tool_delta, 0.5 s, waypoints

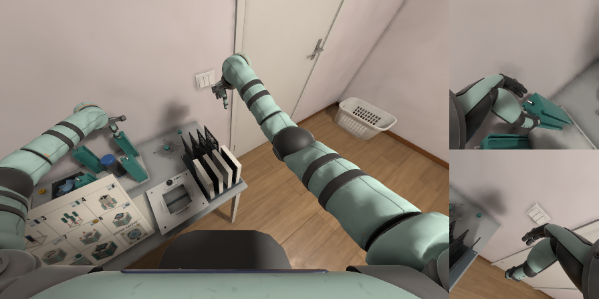R -11 403 569, 1 100 0, -40 0 92, 64, tips 13 1 104, 18 77 106, 4 78 105. L -497 523 499, 0 100 2, 59 1 -81, 52, tips 12 -7 104, 18 -71 105, 4 -72 106. Base. Head 0 52. Camera 706, 0 79 61, 100 0 0

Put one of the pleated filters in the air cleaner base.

R500500500500500500499t500500500i500499500m500500500 L547560464499500529501t500500500i500500500m500500500 E500499
